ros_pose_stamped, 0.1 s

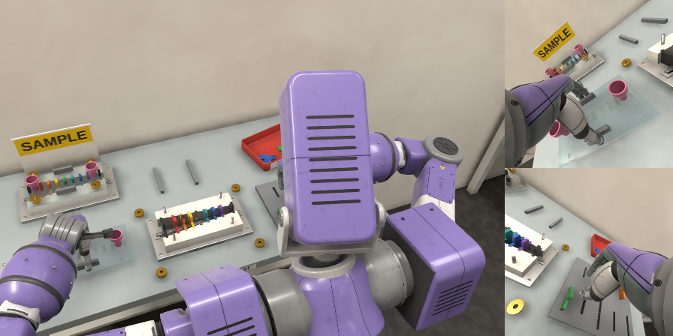R 464 -112 94, 1 4 -100, 100 -5 1, 16, tips 15 25 125, 15 69 125, 7 43 74, -10 40 66. L 498 390 42, 0 0 -100, -100 0 0, 82, tips 15 1 124, 23 -96 125, 6 -96 125, -10 -43 56. Camera -231 289 953, 65 -29 -70, -37 -93 4
right_pose: {position: {x: 0.4638, y: -0.1118, z: 0.0936}, orientation: {x: -0.723, y: -0.690, z: -0.018, w: 0.010}}
right_gripper: {position: 0.0159}
right_thumb: {thumb_x: 0.0152, thumb_y: 0.0250, thumb_z: 0.1248}
right_index: {index_x: 0.0155, index_y: 0.0689, index_z: 0.1251}
right_middle: {middle_x: 0.0066, middle_y: 0.0429, middle_z: 0.0737}
right_ring: {ring_x: -0.0101, ring_y: 0.0403, ring_z: 0.0660}
left_pose: {position: {x: 0.4979, y: 0.3902, z: 0.0422}, orientation: {x: -0.707, y: 0.707, z: 0.000, w: 0.000}}
left_gripper: {position: 0.0824}
left_thumb: {thumb_x: 0.0150, thumb_y: 0.0012, thumb_z: 0.1245}
left_index: {index_x: 0.0234, index_y: -0.0961, index_z: 0.1252}
left_middle: {middle_x: 0.0063, middle_y: -0.0963, middle_z: 0.1255}
left_ring: {ring_x: -0.0099, ring_y: -0.0433, ring_z: 0.0555}

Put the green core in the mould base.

right_pose: {position: {x: 0.4428, y: -0.1009, z: 0.0826}, orientation: {x: -0.722, y: -0.692, z: -0.001, w: 0.003}}
right_gripper: {position: 0.0161}
right_thumb: {thumb_x: 0.0153, thumb_y: 0.0249, thumb_z: 0.1248}
right_index: {index_x: 0.0154, index_y: 0.0687, index_z: 0.1250}
right_middle: {middle_x: 0.0065, middle_y: 0.0430, middle_z: 0.0734}
right_ring: {ring_x: -0.0101, ring_y: 0.0403, ring_z: 0.0656}
left_pose: {position: {x: 0.4980, y: 0.3901, z: 0.0430}, orientation: {x: -0.707, y: 0.707, z: -0.001, w: 0.001}}
left_gripper: {position: 0.0674}
left_thumb: {thumb_x: 0.0154, thumb_y: -0.0238, thumb_z: 0.1245}
left_index: {index_x: 0.0228, index_y: -0.0823, index_z: 0.1262}
left_middle: {middle_x: 0.0065, middle_y: -0.0838, middle_z: 0.1252}
left_ring: {ring_x: -0.0099, ring_y: -0.0428, ring_z: 0.0559}
